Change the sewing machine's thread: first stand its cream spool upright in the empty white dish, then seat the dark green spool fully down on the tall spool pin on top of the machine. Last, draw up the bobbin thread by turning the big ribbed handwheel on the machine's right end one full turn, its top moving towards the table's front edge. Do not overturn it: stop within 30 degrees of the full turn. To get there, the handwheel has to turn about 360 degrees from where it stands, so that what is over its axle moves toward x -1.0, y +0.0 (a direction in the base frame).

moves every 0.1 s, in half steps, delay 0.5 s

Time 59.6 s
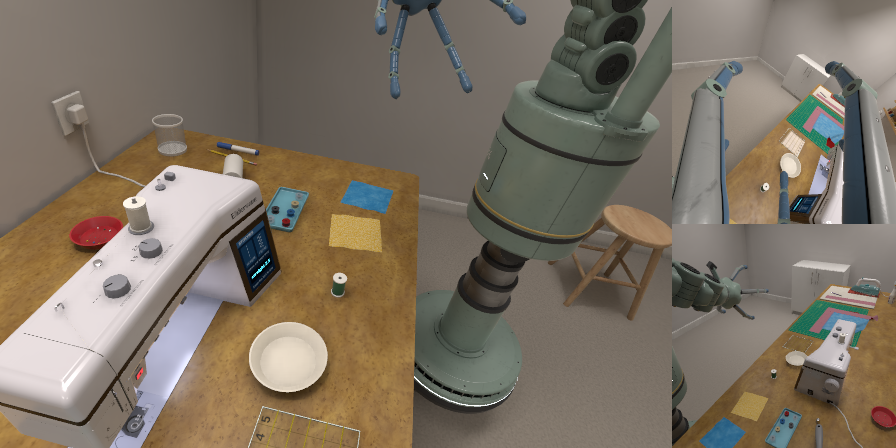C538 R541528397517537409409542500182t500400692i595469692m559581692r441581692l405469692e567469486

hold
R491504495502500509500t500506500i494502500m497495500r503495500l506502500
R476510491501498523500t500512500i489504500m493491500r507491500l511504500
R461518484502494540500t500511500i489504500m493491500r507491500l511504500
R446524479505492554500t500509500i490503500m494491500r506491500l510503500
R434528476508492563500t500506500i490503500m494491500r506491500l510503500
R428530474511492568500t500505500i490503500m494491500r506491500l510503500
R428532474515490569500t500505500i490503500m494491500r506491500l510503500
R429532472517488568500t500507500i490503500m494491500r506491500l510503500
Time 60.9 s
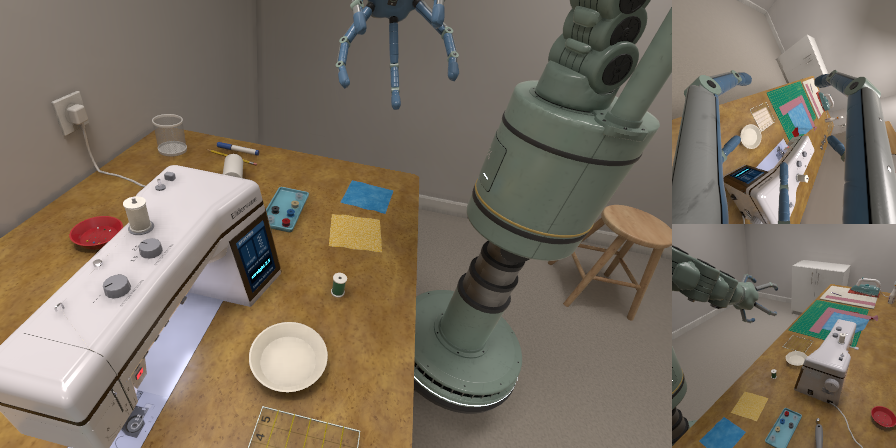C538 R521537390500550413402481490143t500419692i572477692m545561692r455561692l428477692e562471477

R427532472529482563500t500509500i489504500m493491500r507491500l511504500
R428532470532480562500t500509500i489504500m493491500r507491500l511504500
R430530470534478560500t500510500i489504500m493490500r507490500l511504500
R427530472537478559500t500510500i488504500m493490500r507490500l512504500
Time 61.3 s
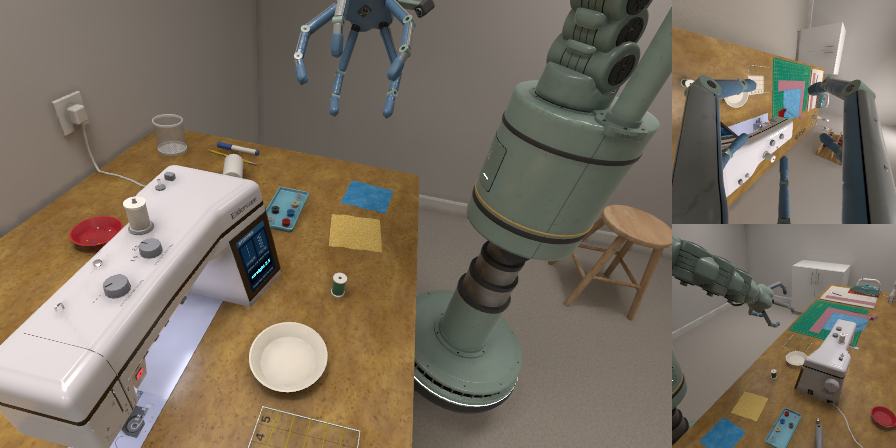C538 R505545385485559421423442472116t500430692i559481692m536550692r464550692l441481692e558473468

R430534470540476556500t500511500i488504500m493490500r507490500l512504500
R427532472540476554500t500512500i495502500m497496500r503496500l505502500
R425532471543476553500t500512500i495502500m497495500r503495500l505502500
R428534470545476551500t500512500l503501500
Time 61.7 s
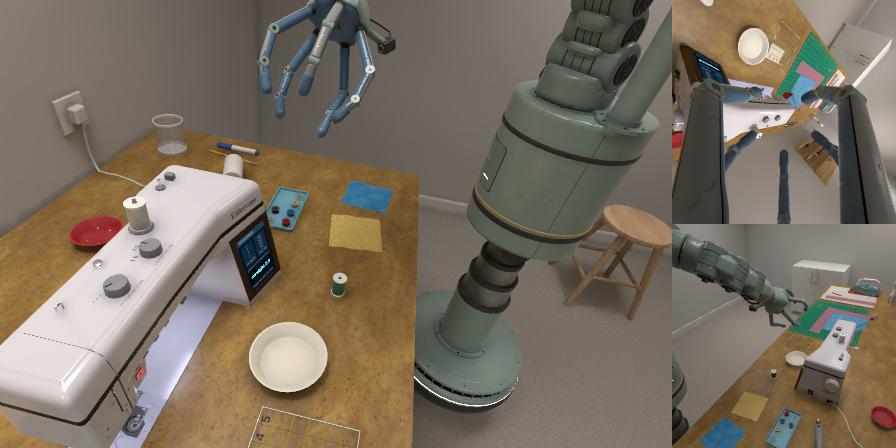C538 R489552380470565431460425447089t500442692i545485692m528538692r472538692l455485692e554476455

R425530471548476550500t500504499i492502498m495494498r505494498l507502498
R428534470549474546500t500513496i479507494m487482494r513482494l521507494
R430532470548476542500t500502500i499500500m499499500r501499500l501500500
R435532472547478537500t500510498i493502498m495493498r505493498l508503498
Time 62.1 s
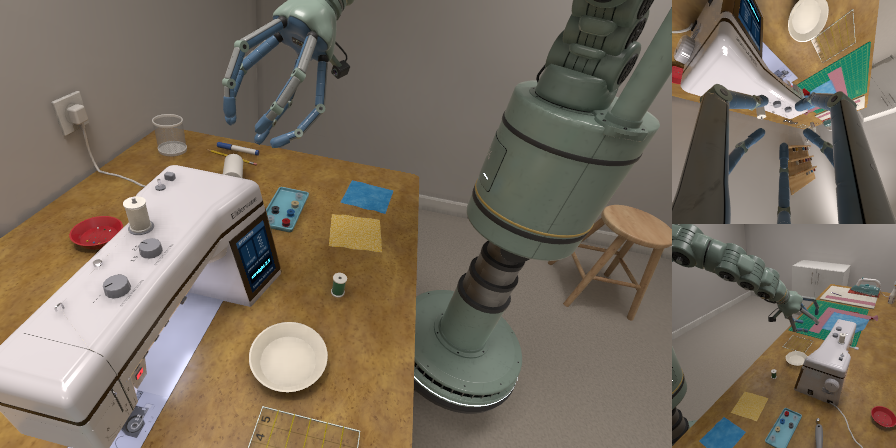C538 R473559375457570443500437422066t500457692i535489692m522530692r478530692l465489692e549480439

R446526479539482530500t500497502i512496503m507510503r493510503l488496503
R461520484529486521500
R476508491519492514500
hold
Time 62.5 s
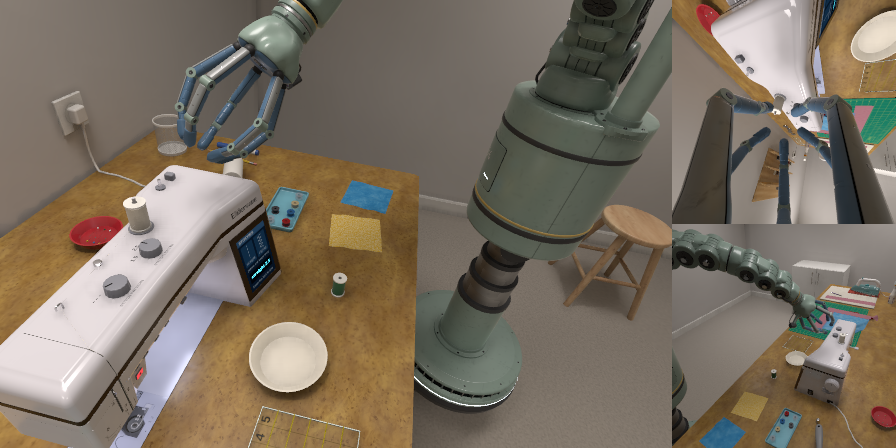C538 R457566369445572458533472410036t500469689i520494688m512517688r488517688l480493688e545489420

hold
hold
hold
R497502497
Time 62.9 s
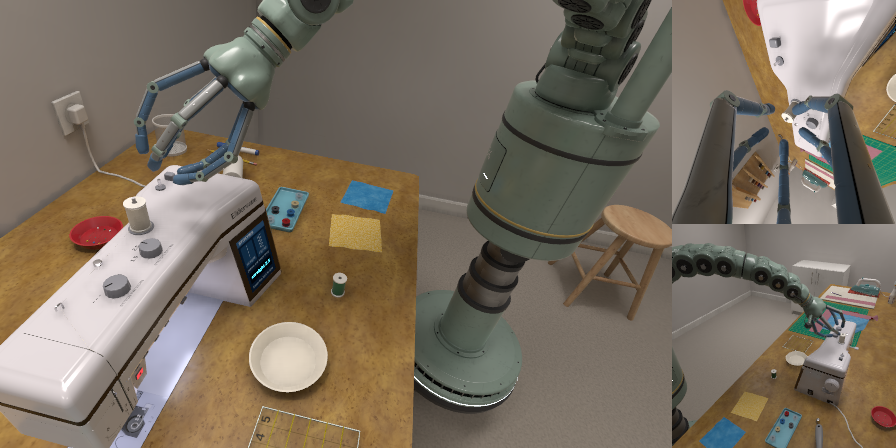C538 R448570366438571467545499411052t500467691i531490691m519526691r481526691l469490691e543496410

R488508486
R479514473
R473520465
R472526467
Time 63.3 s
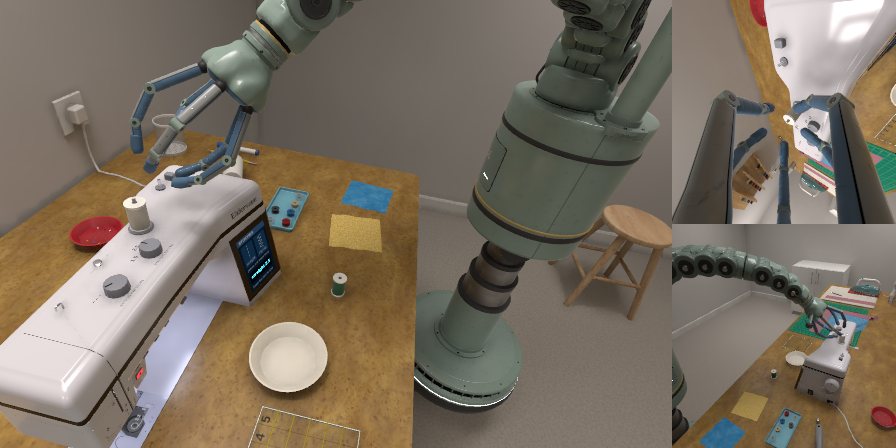C538 R447570366437571468545500411053t500466691i532490691m519527691r481527691l468490691e543496410

R481532473
R491536483
R496534493
R495524496
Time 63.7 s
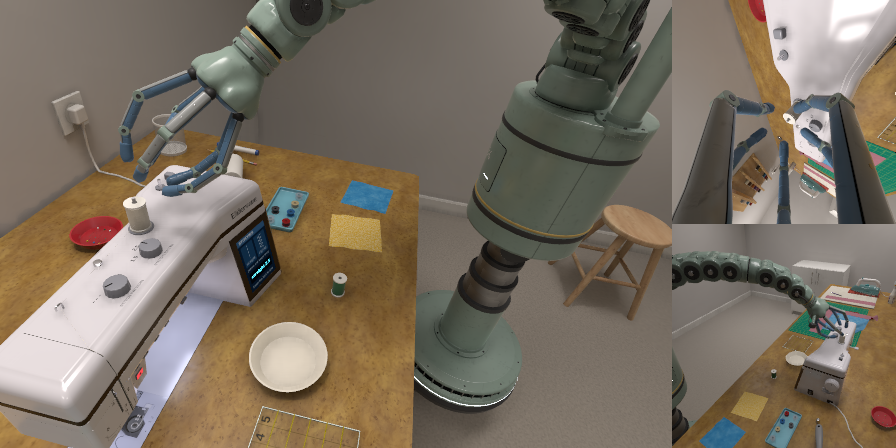C538 R444573362438571468545500411053t500466691i532490691m519527691r481527691l468490691e540504405

R498516499
hold
hold
R501500498
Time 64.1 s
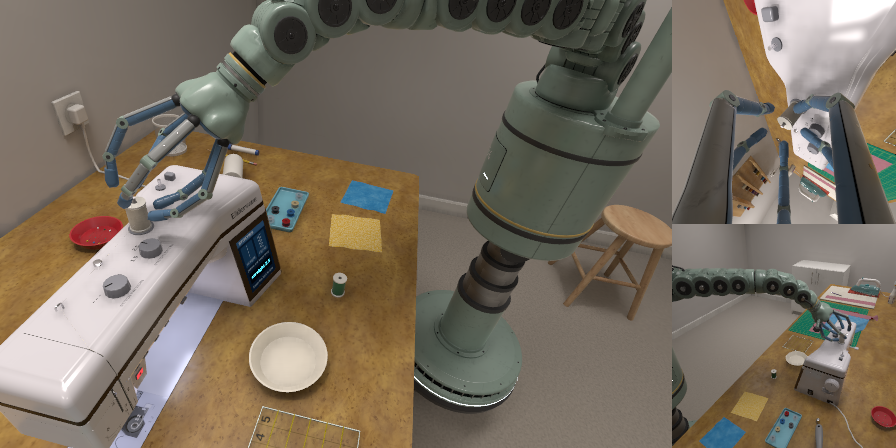C538 R441580358437571468545500411053t500466691i532490691m519527691r481527691l468490691e538516402

hold
hold
Rt500504501m498497501r502497501
Rt500503501
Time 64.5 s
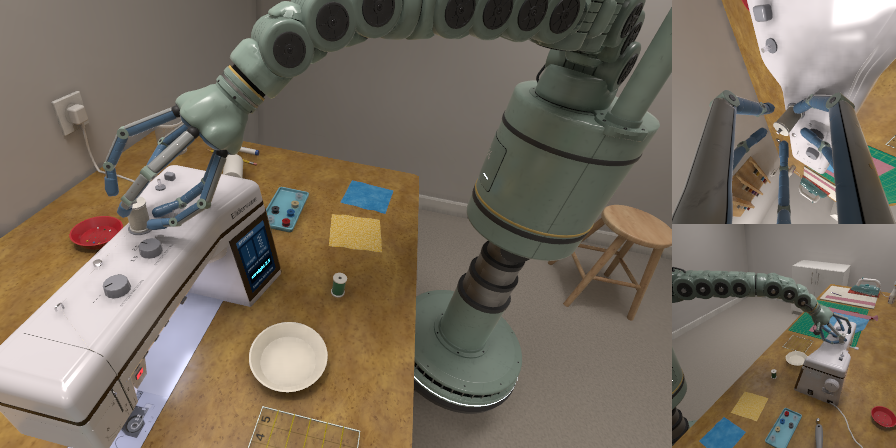C538 R441582358437571468545500411053t500466691i532490691m519527691r481527691l468490691e538517402

Rt500503501
Rt500505500m497496500r503496500
Rt500505500m497496500r503496500
Rt500506500m497496500r503496500
Rt500506500m497496500r503496500
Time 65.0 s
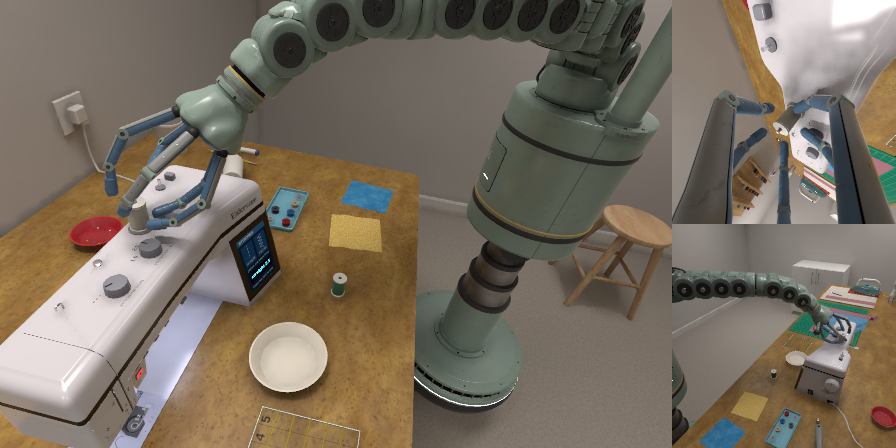C538 R441582357437571468545500411050t500468692i532490691m519526692r481526692l468490691e538517402

Rt500506499m497496499r503496499
Rt500507499m497495499r503495499
hold
Rt500504500
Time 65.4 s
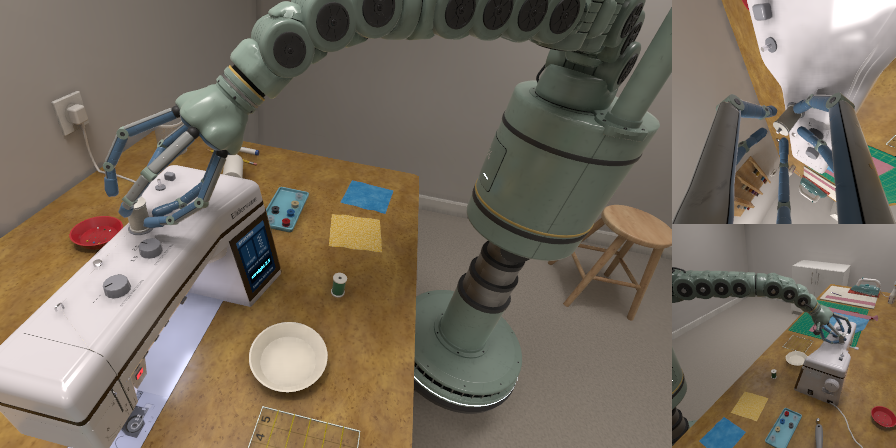C538 R441582357437571468545500411039t500474692i532490691m515521692r485521692l468490691e538517402

Rt500506499m497496500r503496500
Rt500507499
Rt500508497
Rt500509497m496495498r504494498e496488507
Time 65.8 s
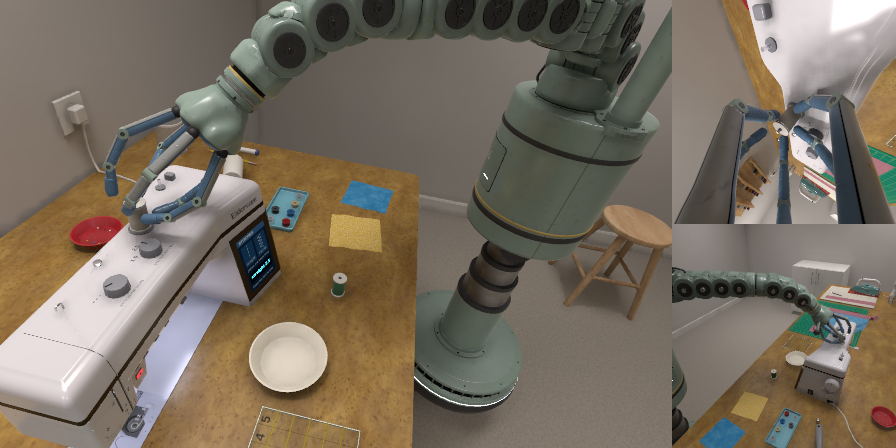C538 R441582357437571468545500411027t500481692i532490691m512516691r488517692l468490691e538517402

Rt500510496e491482510
hold
R500500500e492490512
Re492492512
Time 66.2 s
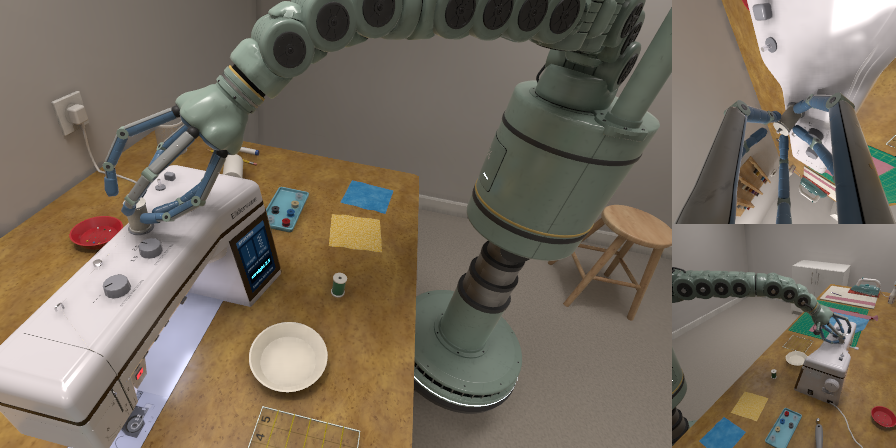C538 R441582357437571468545500411026t500483693i532490691m512516693r488516693l468490691e538517402

R499490502e493488515
R501474498e497482511
R500458500
R500452500
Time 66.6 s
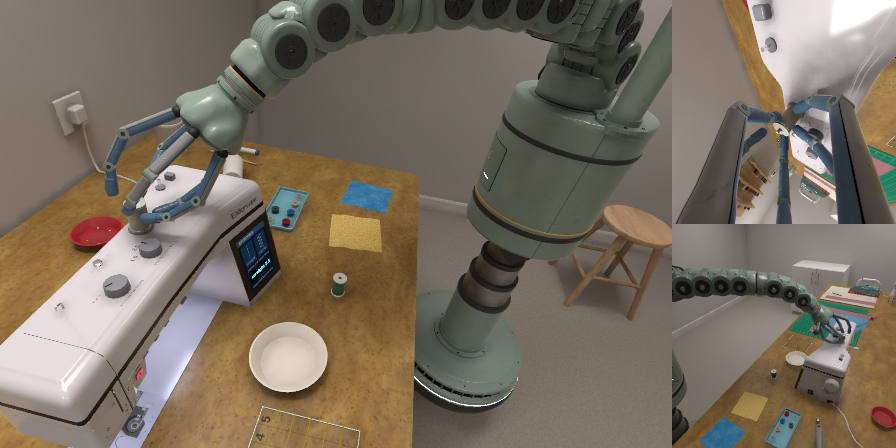C538 R441582357437571468545500411025t500483692i532490691m512516692r488516693l468490691e537514404

R500448500
R500444500
R515452492
R538470484500498500500
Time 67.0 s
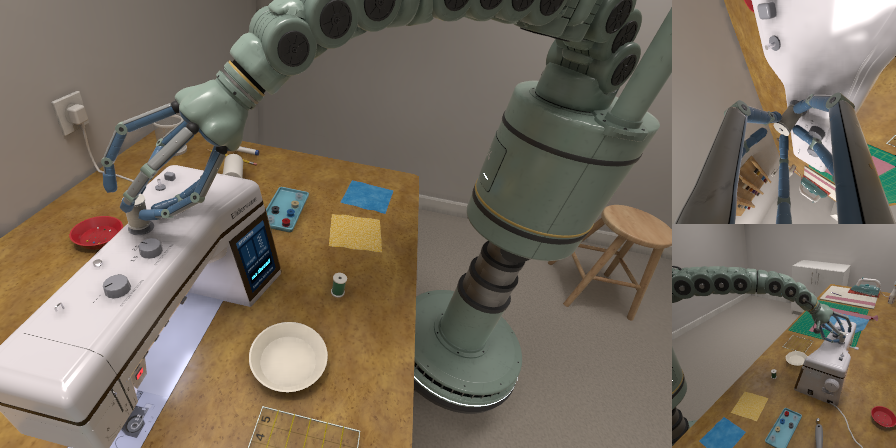C538 R441578357437571468545500411025t500484692i532490691m512516692r488516693l468490691e536510406

R563484477500496500500
R584492471500494500500
R600500465502494499500
R607504463503494497500
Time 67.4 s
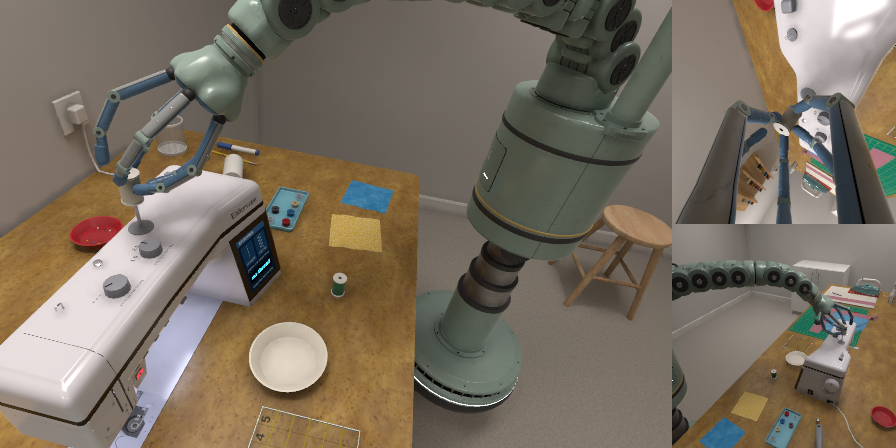C538 R441567357437571468545500411025t500484692i532490691m512516692r488516693l468490691e537503406

R605508463501492496500
R600520465501492496500
R596536464501492496500
R585560467501492496500
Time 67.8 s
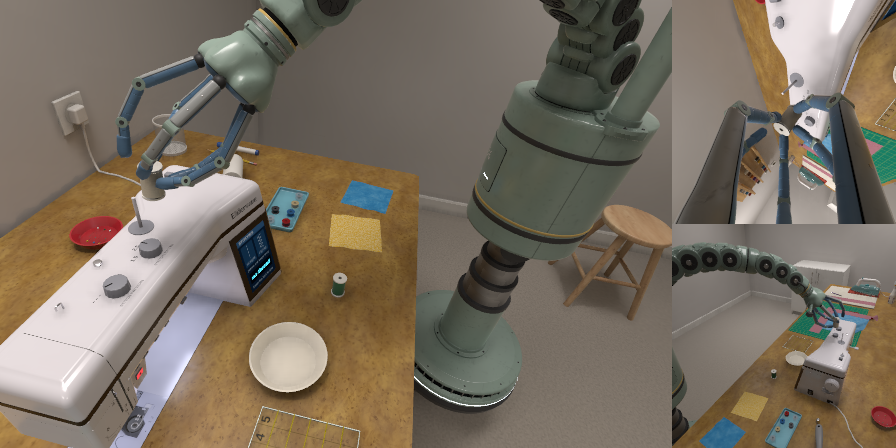C538 R456564352437570466548500412025t500484692i532490691m512516692r488516693l468490691e549488403

R570582475501490498500
R547598483501490498500
R533608489501492498500
R514612494501492498500
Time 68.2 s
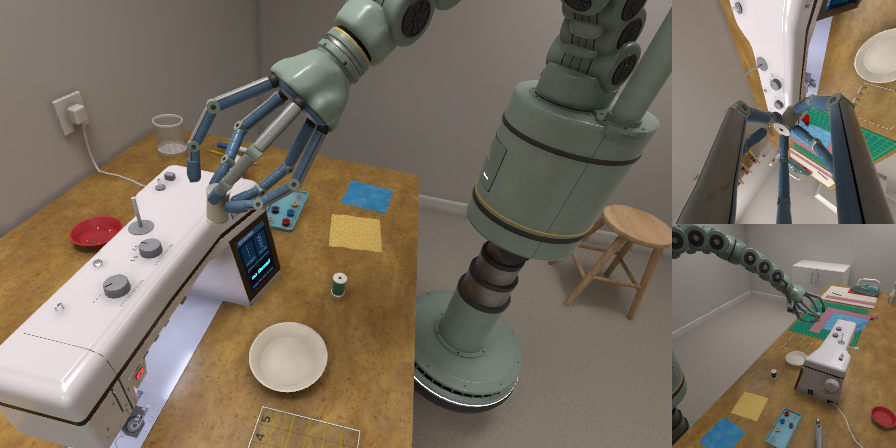C538 R478567344439570463553500415025t500484692i532490691m512516692r488516693l468490691e563482397

R507610498500492500500
R504612499500492500500e467592498
R504612499498492501500e464590502
R505606497498494501500
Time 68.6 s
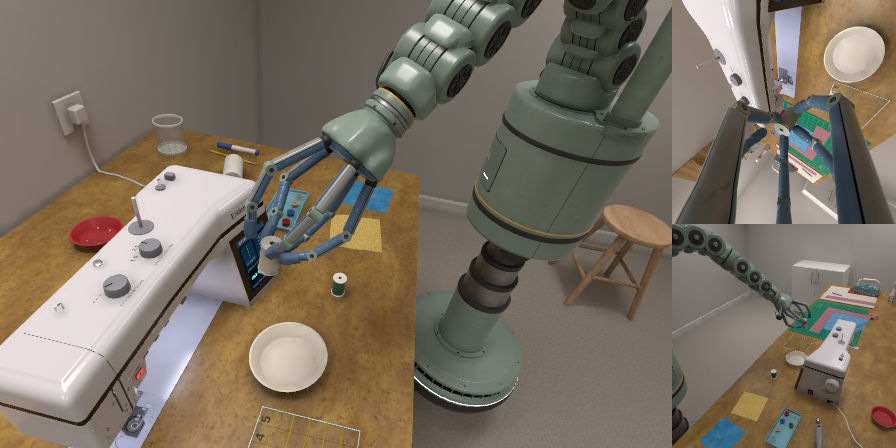C538 R491585339442571459558500418025t500484692i532490691m512516692r488516693l468490691e566493391

R506596502500496500500
R502568499
R502548499
R498520499
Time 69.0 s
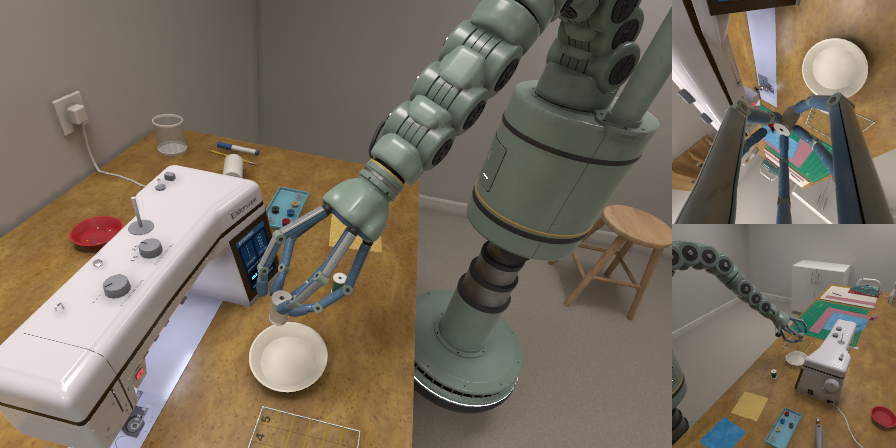C538 R493609338445571457562500422025t500484692i532490691m512516692r488516693l468490691e560512390

R499508502
hold
hold
R500502500
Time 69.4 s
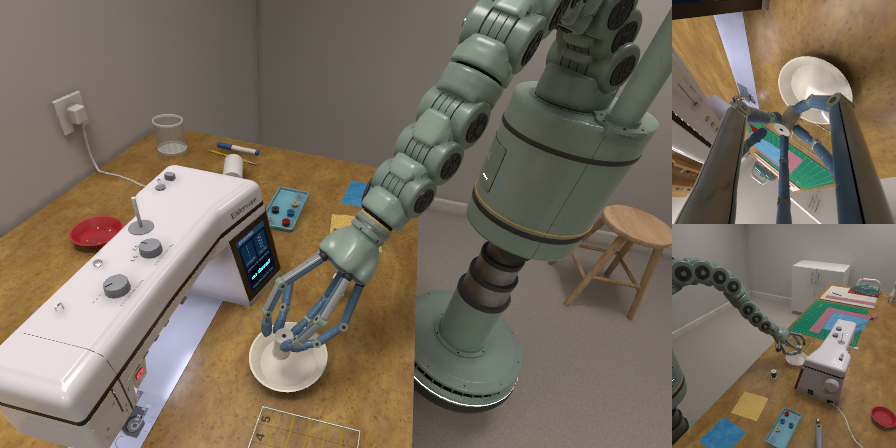C538 R494627338446571455564500423025t500484692i532490691m512516692r488516693l468490691e557526390

R502514501
R504526501
R504530501
R502526501
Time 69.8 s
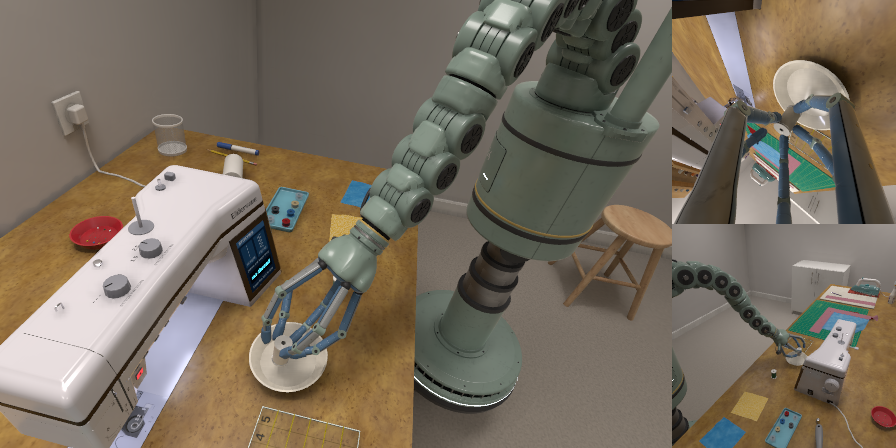C538 R494628338446571455564500423025t500484692i532490691m512516692r488516693l468490691e557527390

R502520501
R500516500
hold
R499504502
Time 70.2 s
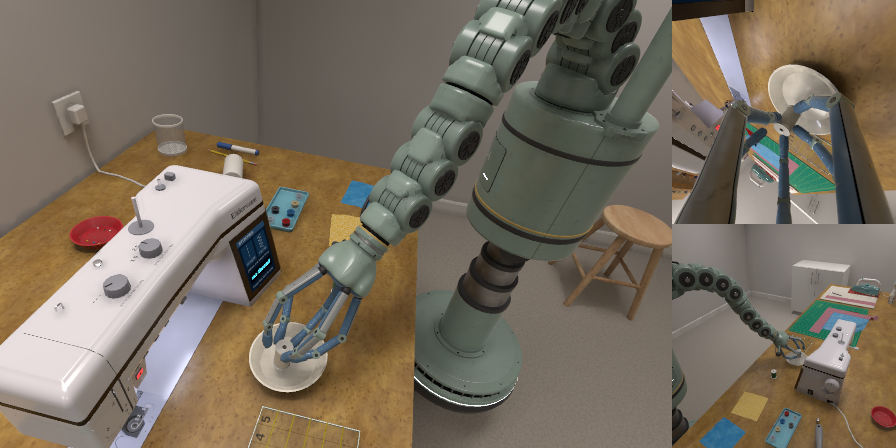C538 R495633338446571455564500423025t500484692i532490691m512516692r488516693l468490691e556531390

hold
hold
Rt500497499m502503499r498503500
Rr498503499
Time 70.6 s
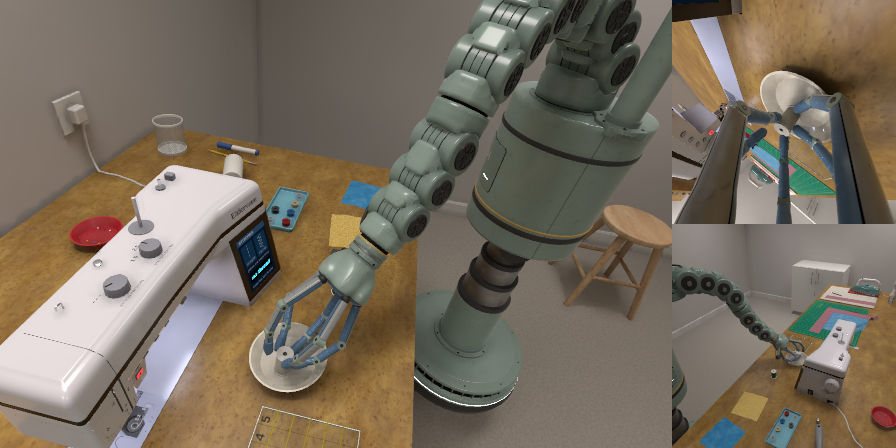C538 R495636338446571455564500423025t500484692i532490691m512516692r488517693l468490691e556534390

Rt500497499
Rt500497499m503504500r497503500
Rt500495500m504505501r496505501
Rt500493501m504505501r496506501
Rt500492501m504505501r497505501
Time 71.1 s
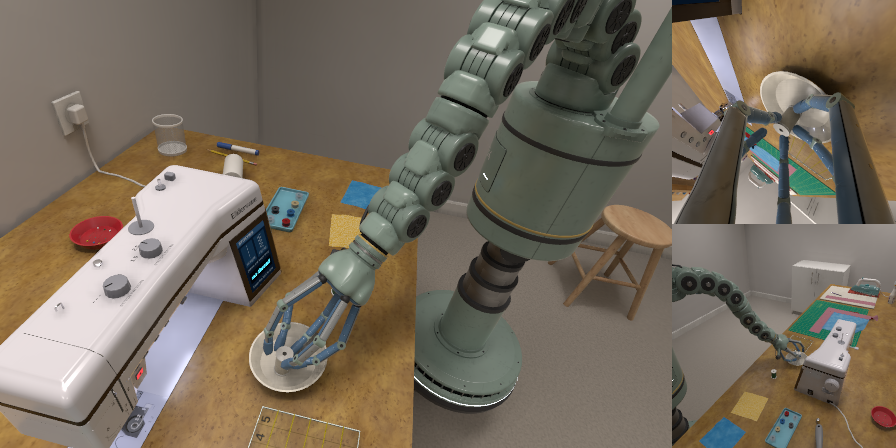C538 R495636338446571455564500423027t500483691i532490691m512517692r487518693l468490691e556534391

Rt500493501m503505500
Rt500493500
Rt500494500
hold
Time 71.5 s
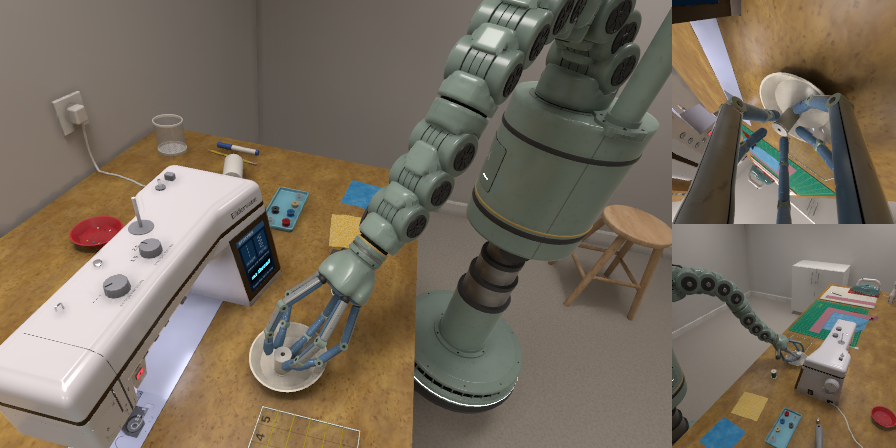C538 R495636339446571455564500423039t500478690i531490691m516522692r484523693l468490691e556534391

hold
R500480500
R500460500
R500444500r499501499
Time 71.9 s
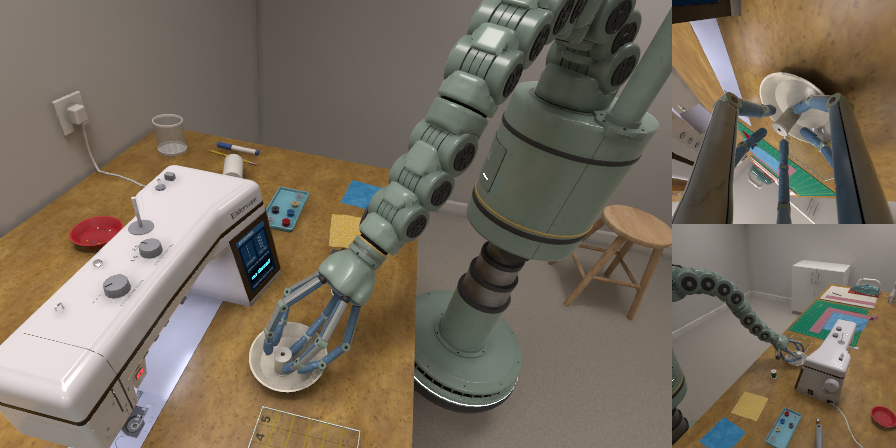C538 R495636339446571455564500423052t500468691i531490691m520527692r481526693l468490691e556534390

R502438501
R508440515r499502499
R518450537500502500500r499501499
R533474564500506500500
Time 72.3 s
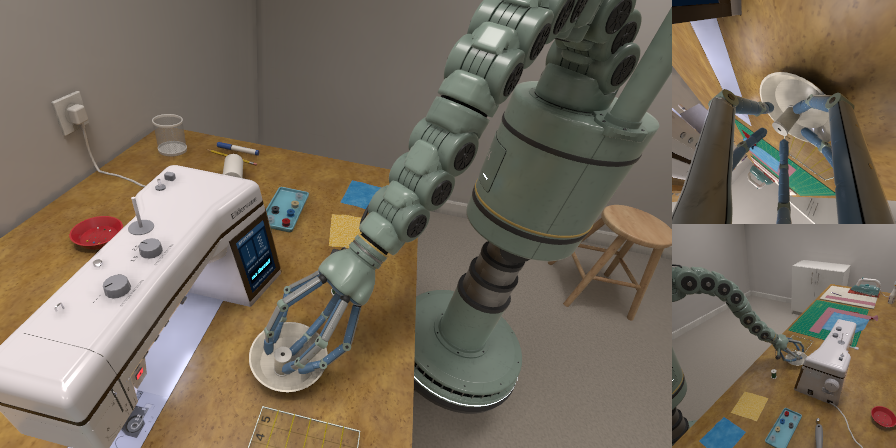C538 R495634338446571455564500423054t500465691i531490691m520527692r481526693l468490691e556530390

R545498578500506500500
R549512588501506498500
R550514592502508499500
R550512590502508501500
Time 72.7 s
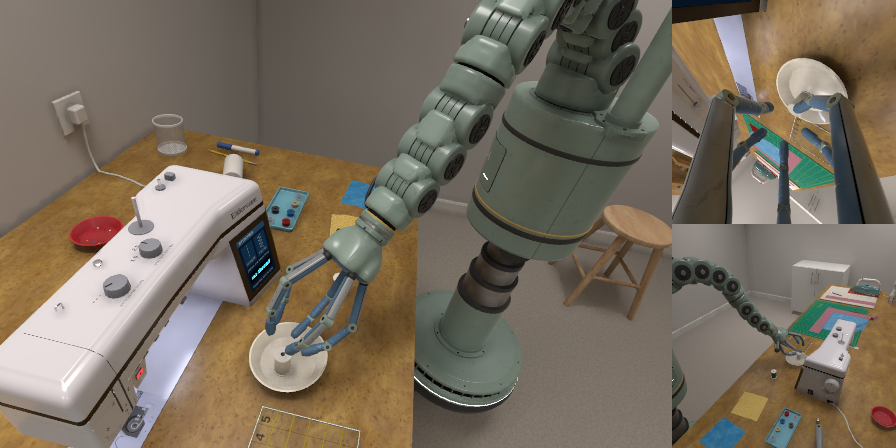C538 R496621341445570455564500423056t500465691i532490691m520527692r480527692l468490691e560518391

R552514591502508501500
R550516592501508498500
R549514588500508500500
R547512581500506500500
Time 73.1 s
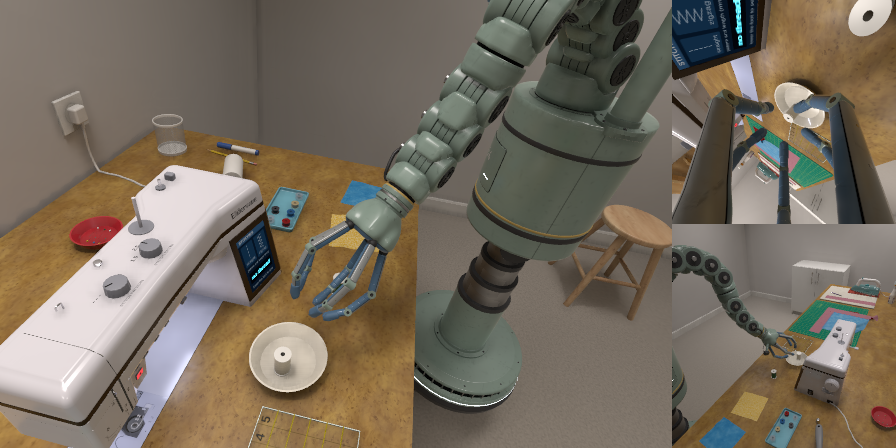C538 R506621358444571457561499421056t500465691i532490691m520528692r480528692l468490691e566515394

R541512573502506501500
R529508557
R521508540
R511504520
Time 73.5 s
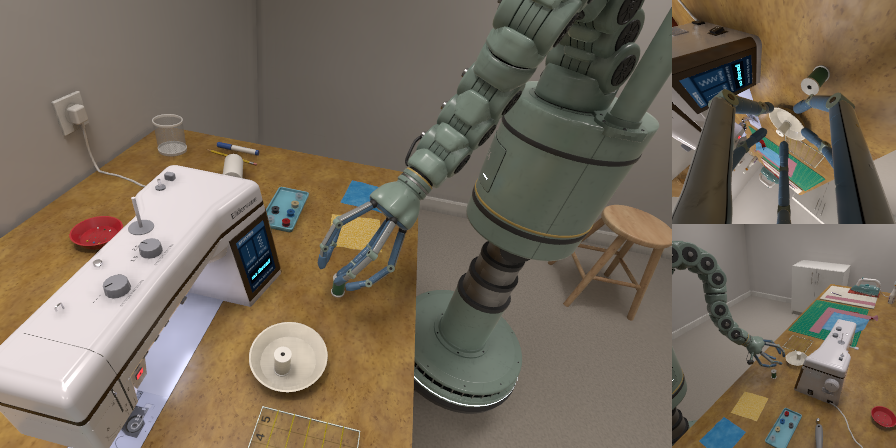C538 R516623377442571460556499417056t500465691i532490691m520528692r480528692l468490691e570517398

Re488498513
hold
hold
R500502500500500500500
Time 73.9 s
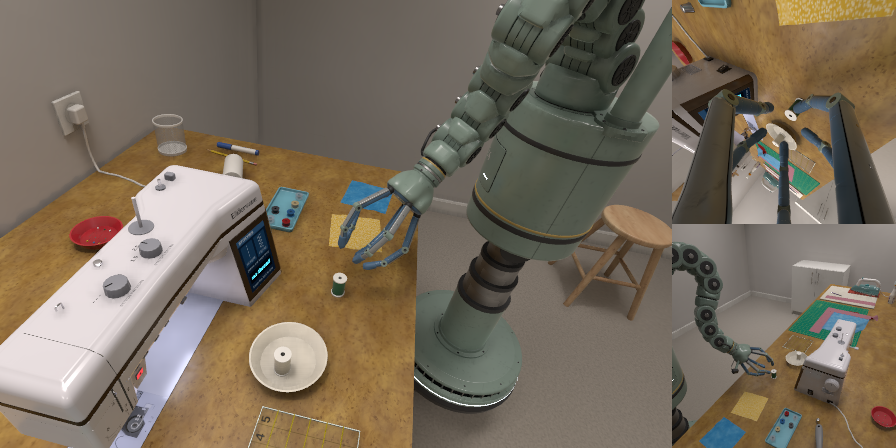C538 R524625391440570462554500416056t500465691i532490691m520528692r480528692l468490691e572521402

R500498500
R499500498
R491506483
R481516467
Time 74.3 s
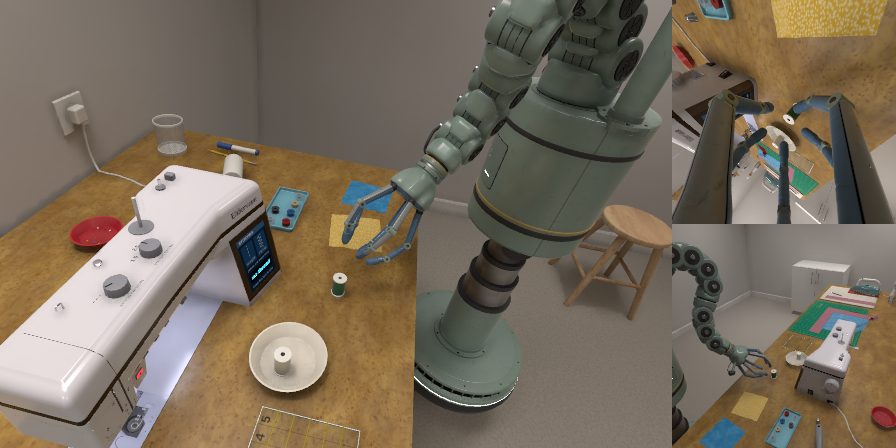C538 R525625393440571462553500415056t500465691i532490691m520528692r480528692l468490691e570521403

R475522459
R475526459
R483532472
R491536483
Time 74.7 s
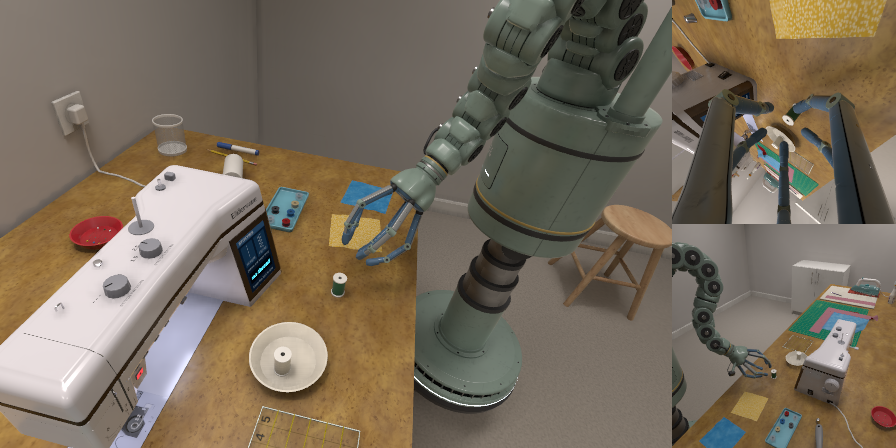C538 R524625393440571462553500415056t500465691i532490691m520528692r480528692l468490691e570522402

R496534493
R495528496
R499518498
hold
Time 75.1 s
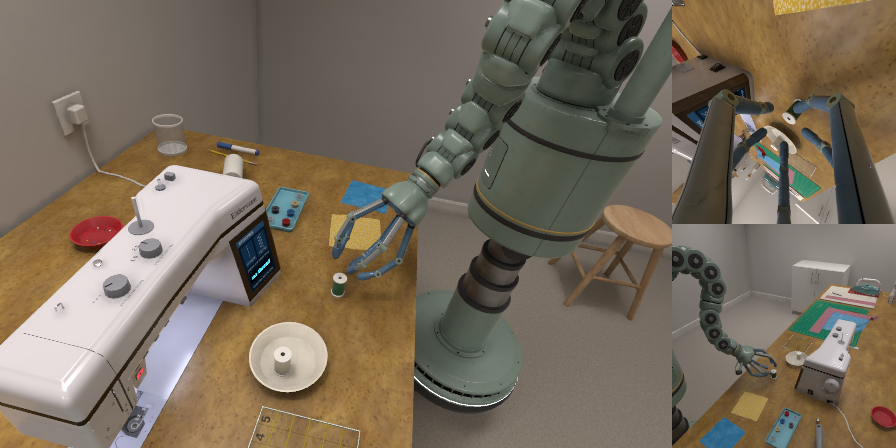C538 R519631384440570462553500415056t500465691i532490691m520528692r480528692l468490691e568526399

hold
hold
hold
Rt500503502m498497501r502497501
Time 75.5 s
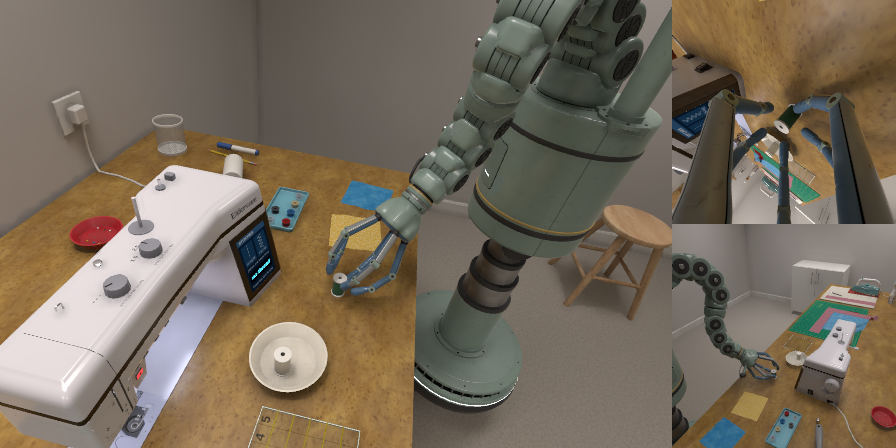C538 R518637383440571463553500415056t500465691i532490691m520528692r480528692l468490691e567531399

hold
Rt500503502m497496501r502497501
Rt500506500m496495500r503496500
Rt500507499m496495499r503495499
Rt500508499m496494499r504495500
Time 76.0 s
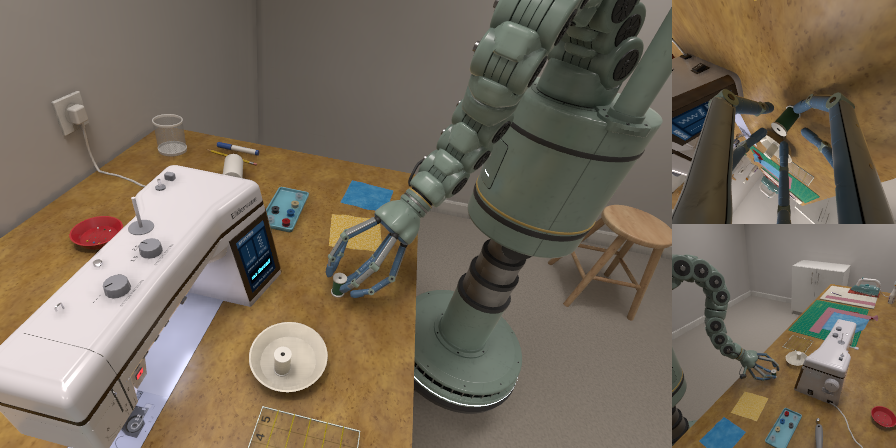C538 R518638383440571462553500415056t500465691i532490691m520527692r480528692l468490691e567531399

Rt500507499m496495499r503495499
Rt500506499m496495499r503496499
Rt500507499r504495499
hold
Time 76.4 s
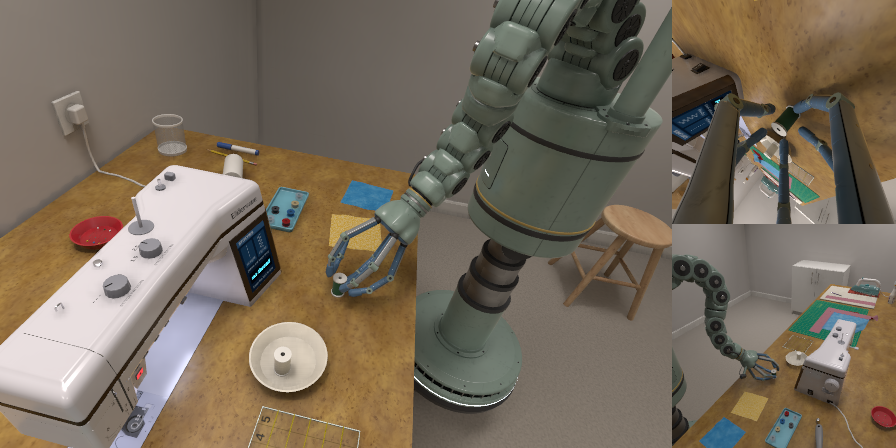C538 R518638383440571462553500415044t500471693i532490691m516522693r483523693l468490691e567531399

Rt500506499m499498499
Rt500507499m498497499r503495499
R500496500t500507499m497496499
R500482500t500508498m496495499r504494499
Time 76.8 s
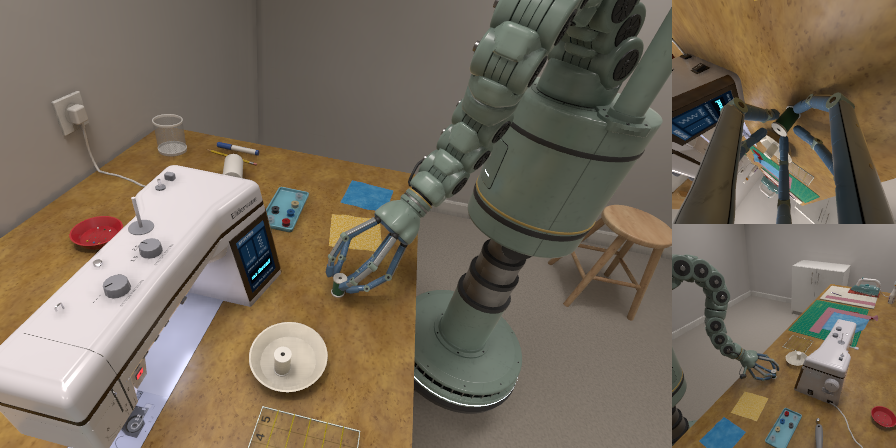C538 R518638383440571462553500415028t500480692i532490691m512516692r487518692l468490691e567531399

R498462499t500509497r505494498
R494444498t500510496m496495498
R487428496
R479414494
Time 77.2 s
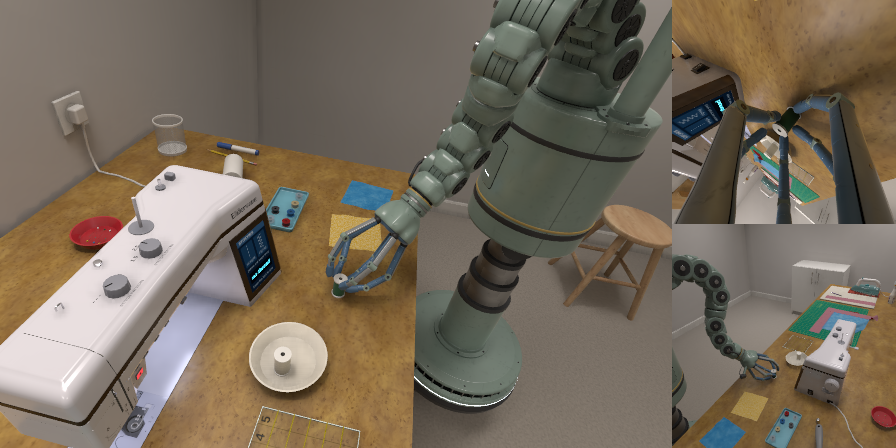C538 R518638383440571462553500415026t500482693i532490691m512516692r488517692l468490691e567531399

R473406492500502500500
R468400488
R466396488500502500500
R466396488500504500500e511398534
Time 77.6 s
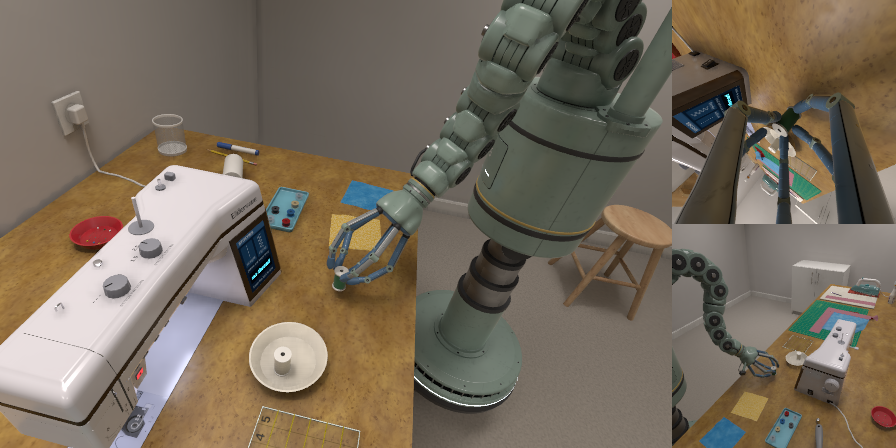C538 R517628382440570462554500416025t500483692i532490691m511515692r488517693l468490691e569520399

R468398488
R467398486
R460398486500504500500
R451408483
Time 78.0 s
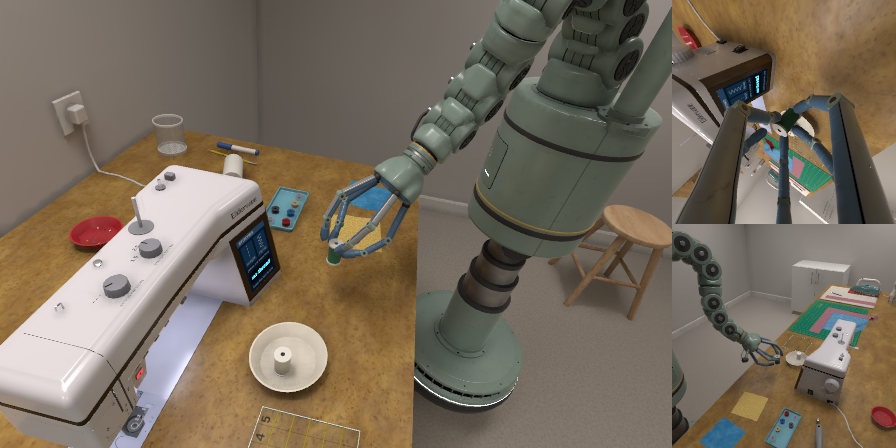C538 R512608381440570462553500415025t500483692i532490691m511515692r488517693l468490691e571499402

R440414478500504500500
R428430476
R415440470500504500500
R405458467
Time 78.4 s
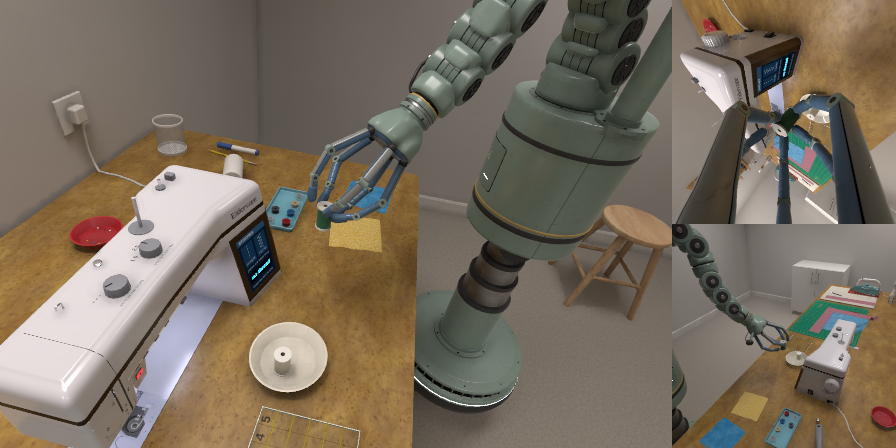C538 R505586378439571464551500414025t500483692i532490691m511515692r488517693l468490691e573480409

R402476464499502502500
R401488462499502504500
R401498462499504504500
R401502462499504504500e447562461
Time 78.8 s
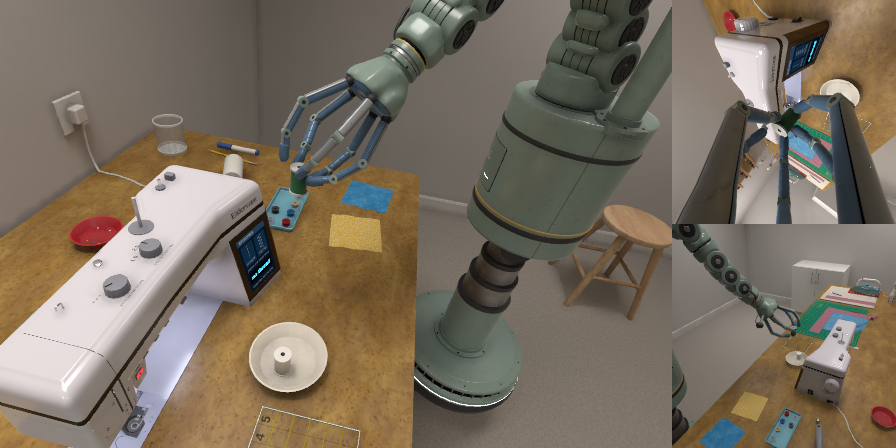C538 R491569373439571465549500413025t500483692i532490691m511515692r488517693l468490691e567472415

R400502464501504504500e450564450
R410502467e453564456
R425506471e456566472
R441506474496502505500e461564484
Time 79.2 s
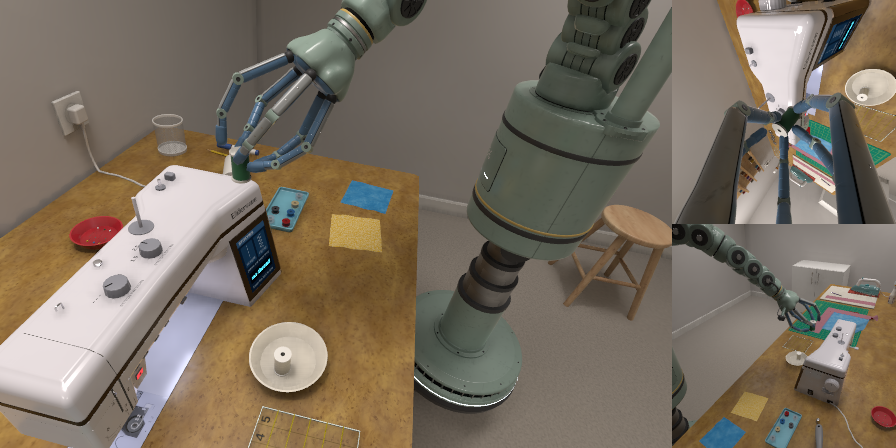C538 R470565367439572467548499412025t500483692i532490691m511515692r488517693l468490691e553480415

R453506477
R468504482
hold
R497502495
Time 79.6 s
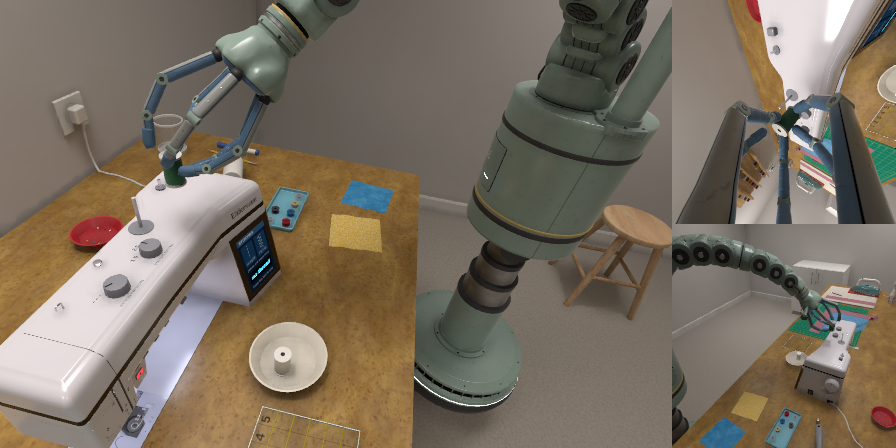C538 R450565361439572469546500411025t500483692i532490691m511515692r488517693l468490691e542493407

hold
hold
hold
hold
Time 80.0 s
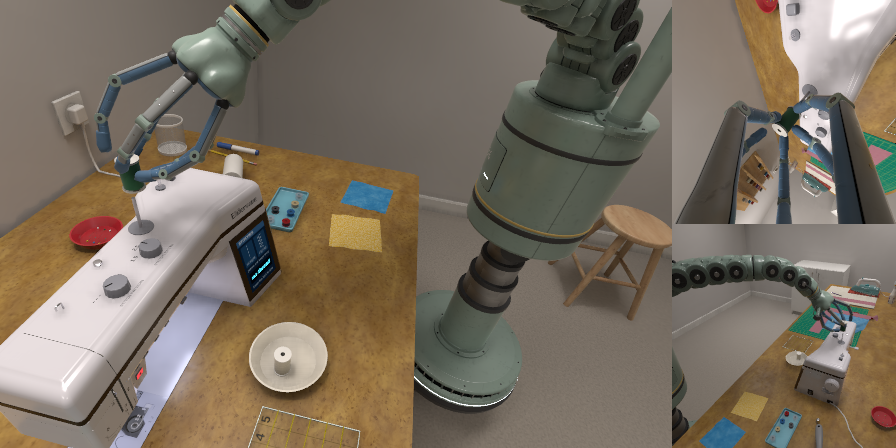C538 R441566358437571468545500411025t500483692i532490691m511515692r488517693l468490691e537504406

R498506499
R498512499
R498514501
R498512499
